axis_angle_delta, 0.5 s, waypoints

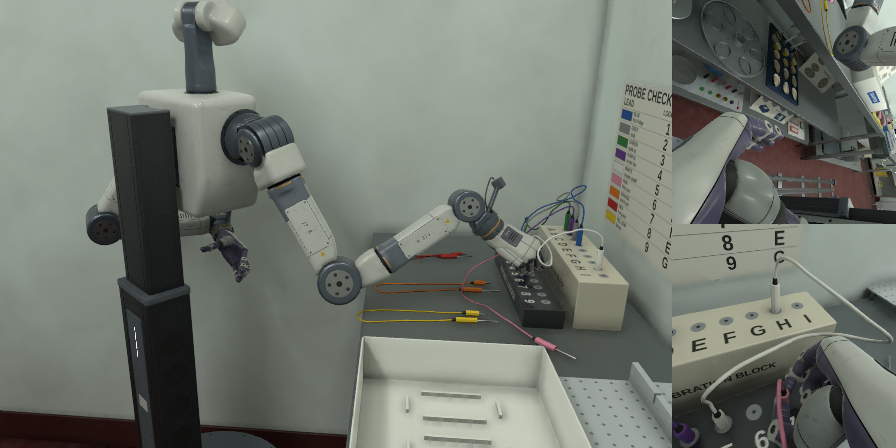R 496 -643 89, 57 2 -82, 4 -100 0, 2, tips 18 34 107, 18 57 109, 6 45 62, -10 43 55, -22 42 51. L 98 27 15, -83 -56 -3, -51 73 46, 96, tips 15 12 123, 21 -106 124, 4 -106 125, -13 -107 122, -28 -104 102. Base. Camera -656 -1246 591, 64 70 -31, 74 -67 1

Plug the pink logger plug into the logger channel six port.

right position: 0.0 0.0 0.0; gripper: 0.0; thumb: 0.1 1.1 -0.5; index: 0.2 -1.1 -0.6; middle: 0.0 0.0 0.0; ring: 0.0 0.0 0.0; little: 0.1 -0.1 0.1
base: 0.0 0.0 0.0
